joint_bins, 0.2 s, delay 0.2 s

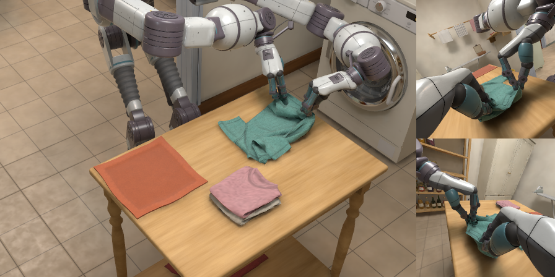R joints 138 0 -103 114 -124 102 -28, 613 236 869, 29 22 -93, 83 -53 13, 0, tips 20 52 153, 30 63 155, 4 59 153. L joints 92 52 -44 85 123 -87 -59, 728 266 874, -16 -34 -92, -3 94 -34, 0, tips 22 -47 154, 30 -65 156, 4 -60 153. Torso joints 282. Base. Camera 1913 -742 2073, -66 36 -66, 45 89 3

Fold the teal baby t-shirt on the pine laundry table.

115 125 133 123 117 136 123 0 128 128 128 128 128 128 128 128 128 124 130 129 127 129 128 121 0 128 128 128 128 128 128 128 128 128 128 128 128 128
